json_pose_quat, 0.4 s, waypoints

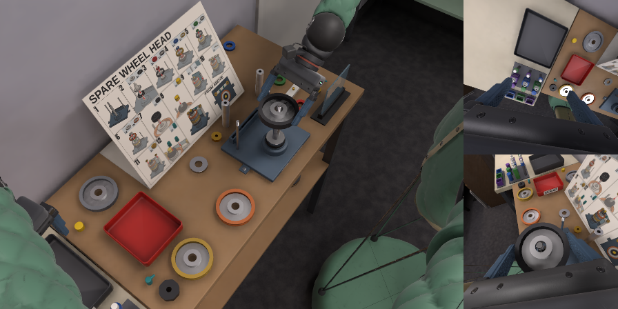R 526 9 1039, 19 70 -69, 97 -26 0, 99. L 708 594 1186, 0 0 -100, 0 -100 0, 110. Camera 298 659 1903, 26 -47 -84, -88 -47 -1
{"right": {"position": [0.526, 0.009, 1.039], "rotation": [0.239, -0.728, -0.561, -0.312], "gripper": 0.099}, "left": {"position": [0.708, 0.594, 1.186], "rotation": [0.001, 1.000, 0.000, -0.001], "gripper": 0.110}}

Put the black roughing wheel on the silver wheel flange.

{"right": {"position": [0.525, 0.007, 0.987], "rotation": [0.239, -0.729, -0.561, -0.312], "gripper": 0.089}, "left": {"rotation": [0.000, 1.000, 0.000, -0.001]}}
